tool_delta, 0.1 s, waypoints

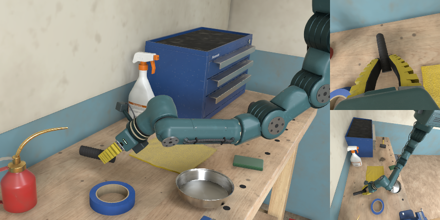R -137 528 976, -65 72 25, 36 0 93, 20. Base. Camera 1386, 2 36 93, 100 -6 0

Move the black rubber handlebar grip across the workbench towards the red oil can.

R489500512500500500496 B499500500
